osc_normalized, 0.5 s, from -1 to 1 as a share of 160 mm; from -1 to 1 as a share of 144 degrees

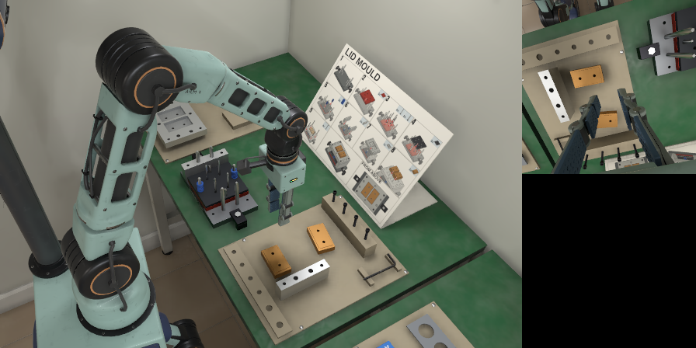R 412 124 134, 0 1 -100, -17 98 1, 34. Base. Camera 115 -566 1059, 23 64 -73, 94 -33 1

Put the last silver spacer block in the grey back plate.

[0.182, -0.627, -0.075, 0.000, 0.002, 0.000, 0.51, 0.000, 0.000, 0.000]
